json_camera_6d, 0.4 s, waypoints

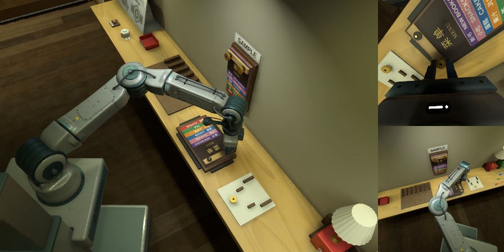R 148 85 1117, 1 62 79, 10 -78 61, 24. Base. Camera 984, -1 -61 -79
{"arm": {"position": [0.148, 0.085, 1.117], "rotation": [-0.994, -0.076, 0.072, 0.105, -0.785, 0.611], "gripper": 0.024}, "base": [0.000, 0.000, 0.000]}

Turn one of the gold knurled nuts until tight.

{"arm": {"position": [0.147, 0.084, 1.117], "rotation": [-0.995, -0.074, 0.068, 0.100, -0.786, 0.611], "gripper": 0.035}, "base": [0.000, 0.000, 0.000]}
